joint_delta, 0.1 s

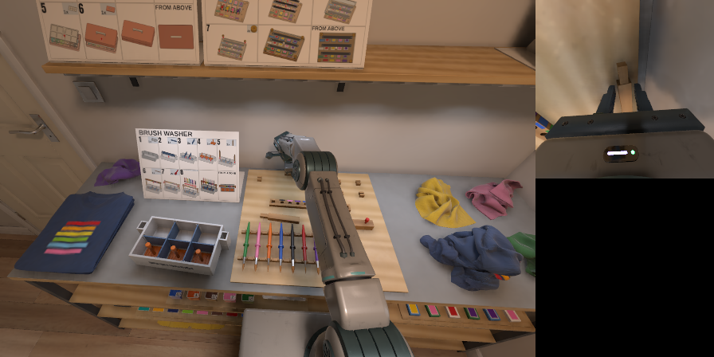R joints -8 77 7 45 -30 52 -62, 794 63 30, 21 -26 -94, 97 -1 22, 33. Torso joints 608. Base. Camera 4 154 801, 69 3 -72, 5 -100 0

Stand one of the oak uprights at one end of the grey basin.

B500500500
